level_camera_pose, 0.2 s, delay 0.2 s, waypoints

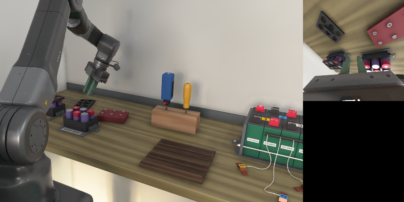R -267 362 1129, -43 90 -5, 67 28 -69, 21. Base. Camera 477, 1 33 94, 100 -4 0
R433591532457590495567528431021 B500500500

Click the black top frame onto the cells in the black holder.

R429592544473596502584525452021
